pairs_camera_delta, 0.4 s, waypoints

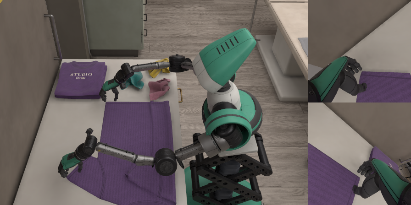R -249 -18 1947, -1 74 67, -100 -1 -1, 42, tips 15 19 124, 21 75 125, 4 75 125, -12 76 122, -27 77 109. L -372 311 1582, 0 74 68, 100 0 1, 42, tips 15 -18 124, 21 -75 125, 4 -75 125, -13 -76 122, -28 -77 109. Base. Camera 2139, 1 -74 -67

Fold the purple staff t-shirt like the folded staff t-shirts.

R: position x=-3 y=+23 z=+22 grip=+1 thumb thumb_x=+0 thumb_y=+0 thumb_z=+0 index index_x=+0 index_y=+0 index_z=+0 middle middle_x=+0 middle_y=+0 middle_z=+0 ring ring_x=+0 ring_y=+0 ring_z=+0 little little_x=+0 little_y=+0 little_z=+0 | L: position x=+2 y=+26 z=+19 rotation rx=-0.5 ry=+0.3 rz=+0.4 grip=+1 thumb thumb_x=+0 thumb_y=+0 thumb_z=+0 index index_x=+0 index_y=+0 index_z=+0 middle middle_x=+0 middle_y=+0 middle_z=+0 ring ring_x=+0 ring_y=+0 ring_z=+0 little little_x=+0 little_y=+0 little_z=+0 | base forward=+0 left=+0 turn_left=+0.0
